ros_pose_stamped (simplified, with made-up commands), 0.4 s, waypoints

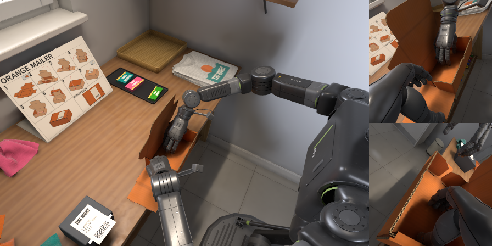R 534 -43 18, 9 1 -100, -5 100 1, 61, tips 15 9 125, 21 84 126, 4 86 125, -12 86 122, -26 82 111. L 465 153 109, -7 -25 -97, -78 61 -10, 71, tips 15 -4 124, 21 -90 125, 4 -90 125, -12 -90 121, -28 -92 108. Base. Camera 272 552 856, 25 -64 -73, -88 -47 10
right_pose: {position: {x: 0.5337, y: -0.0430, z: 0.0181}, orientation: {x: -0.027, y: 0.999, z: 0.005, w: 0.044}}
right_gripper: {position: 0.0610}
right_thumb: {thumb_x: 0.0151, thumb_y: 0.0089, thumb_z: 0.1249}
right_index: {index_x: 0.0212, index_y: 0.0844, index_z: 0.1258}
right_middle: {middle_x: 0.0042, middle_y: 0.0855, middle_z: 0.1251}
right_ring: {ring_x: -0.0123, ring_y: 0.0861, ring_z: 0.1216}
right_little: {little_x: -0.0263, little_y: 0.0825, little_z: 0.1110}
left_pose: {position: {x: 0.4654, y: 0.1528, z: 0.1088}, orientation: {x: 0.430, y: -0.893, z: 0.097, w: 0.088}}
left_gripper: {position: 0.0710}
left_thumb: {thumb_x: 0.0154, thumb_y: -0.0037, thumb_z: 0.1243}
left_index: {index_x: 0.0208, index_y: -0.0896, index_z: 0.1253}
left_middle: {middle_x: 0.0036, middle_y: -0.0898, middle_z: 0.1255}
left_ring: {ring_x: -0.0124, ring_y: -0.0903, ring_z: 0.1211}
left_little: {little_x: -0.0280, little_y: -0.0918, little_z: 0.1078}
base: {forward: 0.0000, left: 0.0000, turn_left: 0.000}

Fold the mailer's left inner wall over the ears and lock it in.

right_pose: {position: {x: 0.5329, y: -0.0452, z: 0.0095}, orientation: {x: -0.026, y: 0.999, z: 0.000, w: 0.043}}
right_gripper: {position: 0.0662}
right_thumb: {thumb_x: 0.0171, thumb_y: 0.0059, thumb_z: 0.1239}
right_index: {index_x: 0.0202, index_y: 0.0894, index_z: 0.1248}
right_middle: {middle_x: 0.0042, middle_y: 0.0855, middle_z: 0.1250}
right_ring: {ring_x: -0.0121, ring_y: 0.0864, ring_z: 0.1216}
right_little: {little_x: -0.0264, little_y: 0.0857, little_z: 0.1104}
left_pose: {position: {x: 0.4542, y: 0.1733, z: 0.0944}, orientation: {x: 0.462, y: -0.865, z: 0.140, w: 0.134}}
left_gripper: {position: 0.0714}
left_index: {index_x: 0.0207, index_y: -0.0895, index_z: 0.1253}
left_middle: {middle_x: 0.0043, middle_y: -0.0901, middle_z: 0.1252}
left_ring: {ring_x: -0.0124, ring_y: -0.0904, ring_z: 0.1211}
left_little: {little_x: -0.0280, little_y: -0.0919, little_z: 0.1078}
base: {forward: -0.0001, left: 0.0001, turn_left: 0.000}
